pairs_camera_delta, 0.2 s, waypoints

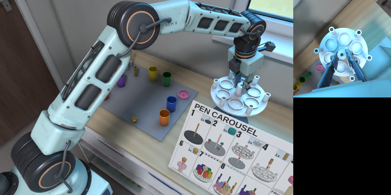R 363 -44 815, 27 56 78, 44 65 -62, 29. Base. Camera 822, -4 -67 -74

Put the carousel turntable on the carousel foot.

position x=+0 y=+3 z=+4 rotation rx=+0.0 ry=+0.1 rz=+0.0 grip=-6
